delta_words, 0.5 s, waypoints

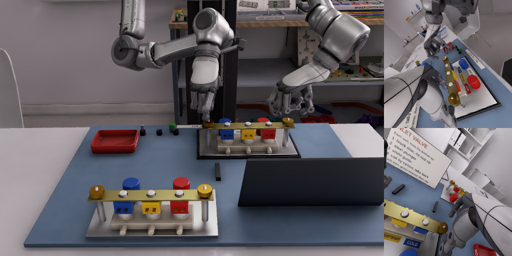R 35 399 793, -1 100 0, -22 0 -98, 28, tips 15 20 123, 17 81 123, 6 47 80, -11 43 71. L 246 402 788, 0 100 0, 99 0 15, 28, tips 15 -20 122, 17 -81 123, 6 -47 80, -11 -43 71. Base. Camera 518, -1 48 88, 100 2 0

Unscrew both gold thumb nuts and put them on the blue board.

R left 2 down 4 tipaway 0 open 1t500500500i500501500m500499500r500500501 L down 1 away 1 tipaway 0 open 1t500500500i500500500m500500500r500500500 B500500500
